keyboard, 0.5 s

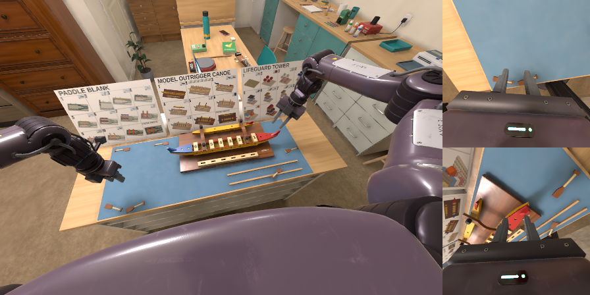R 274 533 484, -29 95 -10, 76 16 -63, 32. L -414 557 213, 0 100 0, 100 0 -7, 32. Base. Camera 685, 0 84 54, 100 0 0

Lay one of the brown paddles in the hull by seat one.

R> d108 f56 s47 k14 e23 j8
